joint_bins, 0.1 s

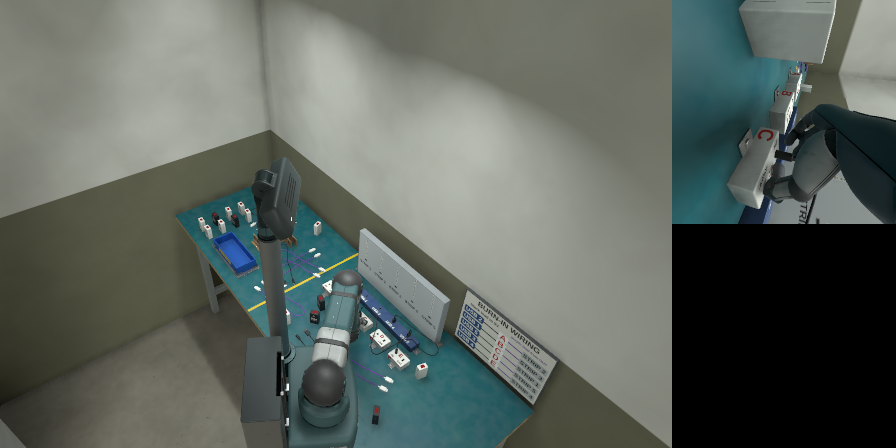R joints -74 82 91 -57 -61, 249 589 35, 67 43 -61, -48 87 8, 19, tips 17 23 107, 17 70 108, 6 44 74. Torso joints 819. Base. Camera 25 -674 1617, 7 76 -65, 100 -8 1

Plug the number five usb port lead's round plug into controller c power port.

127 125 133 126 128 51 128 128 128 128 128 128 128 128 128 128 128 128 128
